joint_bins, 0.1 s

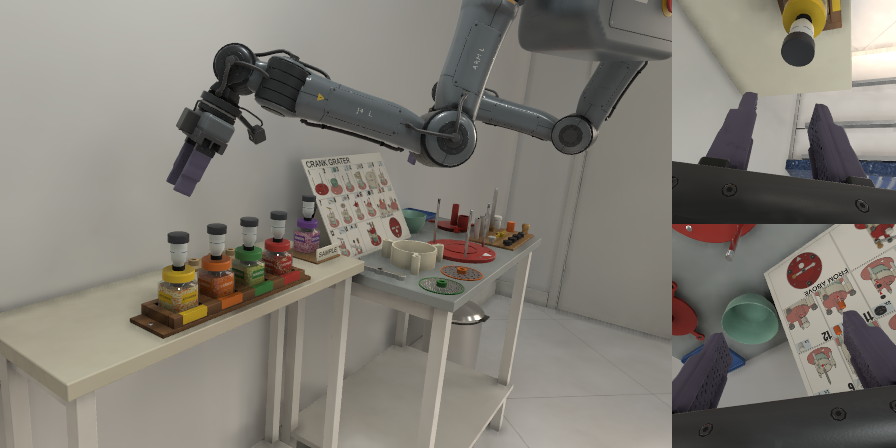R joints 17 0 -24 92 2 -93 22, 546 -85 1051, 28 0 -96, 0 100 0, 94. L joints -4 11 69 101 -19 -84 41, 206 740 1061, 8 43 -90, -100 4 -7, 44. Torso joints 645. Base. Camera -638 964 1220, 82 -52 -24, -52 -85 7

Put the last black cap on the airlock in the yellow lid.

done
